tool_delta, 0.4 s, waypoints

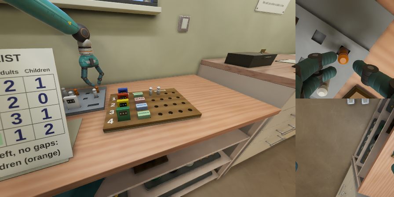R 284 -232 -82, 0 100 0, -70 0 72, 126, tips 0 -75 146, 12 74 147, -12 74 147. L -298 206 527, 1 100 0, 66 -1 75, 21, tips 0 20 145, 12 -19 146, -12 -19 147. Base. Head 46 30. Camera 1062, 0 51 86, 100 0 0

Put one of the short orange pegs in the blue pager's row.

R500500500 L499500537501500500500t500500500i500500500m500500500 B500500500
